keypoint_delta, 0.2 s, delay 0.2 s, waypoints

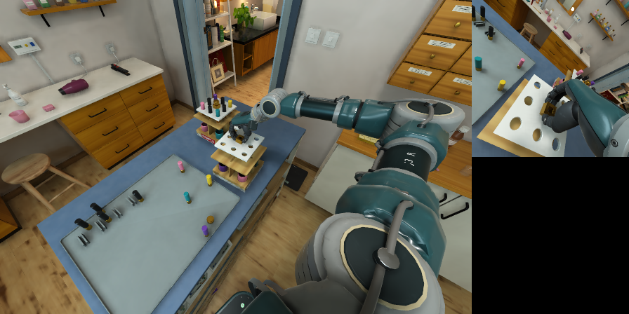R 24 491 520, -1 100 3, -85 -2 53, 22, tips 15 29 124, 24 66 125, 6 66 125, -10 43 56, -22 42 51. Base. Head -39 48. Camera 715, 1 76 65, 100 -2 0

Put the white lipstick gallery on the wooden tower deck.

R498500500488500508512500492t503526491i498487496m499488495r500500500l500500500 B500500500
